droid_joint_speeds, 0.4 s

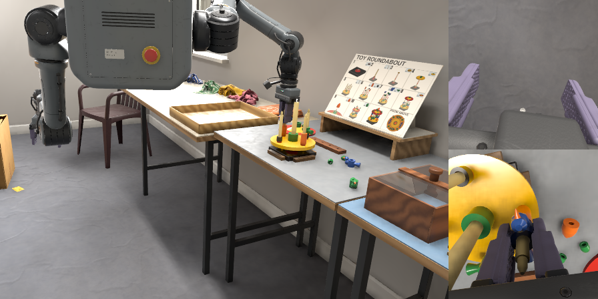R joints 110 1 114 118 60 7 -140, 305 -522 927, 0 1 -100, 91 40 0, 23. L joints 7 4 23 93 4 -87 -28, 479 454 754, 21 11 -97, 1 -99 -11, 94. Torso joints 409. Base. Camera -1173 -177 1300, 94 -7 -32, -6 -100 4

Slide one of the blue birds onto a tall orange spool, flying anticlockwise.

[-0.03, 0.01, 0.02, -0.01, -0.01, -0.03, 0.01, 1.00, 0.00, 0.00, 0.00, 0.00, 0.00, 0.00, 0.00, 0.00, 0.000, 0.000, 0.000, 0.000]
